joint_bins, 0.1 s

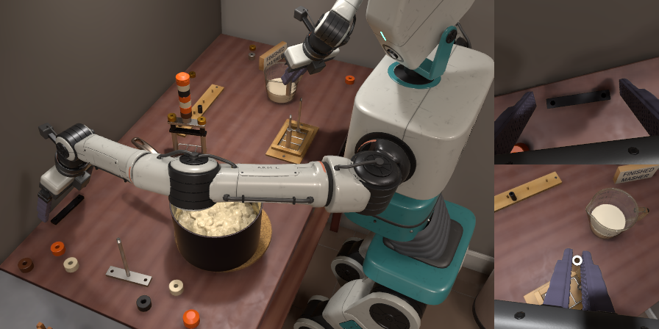R joints 143 18 -117 127 -80 77 126, 402 -126 184, 50 -27 -83, -49 -87 -1, 13. L joints 97 39 -115 46 -74 53 7, 711 426 42, 44 1 -90, 4 -100 0, 118. Torso joints 326. Base. Camera -90 881 941, 38 -61 -69, -85 -53 0

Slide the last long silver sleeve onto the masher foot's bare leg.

131 127 130 131 132 130 132 0 128 128 128 128 128 128 128 236 128 128 128 128
